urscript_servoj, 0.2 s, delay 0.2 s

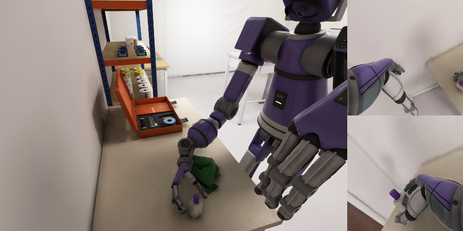R joints 32 -1 -22 55 91 -41 -17, 479 118 51, -18 93 -31, 98 19 0, 68, tips 15 5 125, 21 88 125, 4 88 125, -12 89 122. L joints 66 60 -18 108 63 -101 25, 461 345 412, 0 0 -100, -100 0 0, 96, tips 15 12 123, 21 -106 124, 4 -106 125, -13 -107 122. Torso joints 526. Base. Camera 675 431 599, -32 -80 -50, -93 38 -1
servoj([0.5555, -0.0239, -0.3854, 0.9612, 1.5930, -0.7234, -0.2927]) # right
rq_move(74) # right
set_thumb([0.015, 0.005, 0.125]) # right
set_index([0.021, 0.088, 0.125]) # right
set_middle([0.004, 0.088, 0.125]) # right
set_ring([-0.012, 0.089, 0.122]) # right
servoj([1.1560, 1.0403, -0.3099, 1.8846, 1.1083, -1.7715, 0.4346]) # left
rq_move(0) # left
set_thumb([0.015, 0.012, 0.123]) # left
set_index([0.021, -0.106, 0.124]) # left
set_middle([0.004, -0.106, 0.125]) # left
set_ring([-0.013, -0.107, 0.122]) # left
set_torso([0.526])
set_base([0.000, 0.000, 0.0000])

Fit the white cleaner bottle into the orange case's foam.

servoj([0.5558, -0.0267, -0.3860, 0.9578, 1.5919, -0.7204, -0.2944]) # right
rq_move(89) # right
set_thumb([0.015, 0.006, 0.124]) # right
set_index([0.021, 0.087, 0.125]) # right
set_middle([0.004, 0.087, 0.125]) # right
set_base([0.000, 0.000, 0.0001])
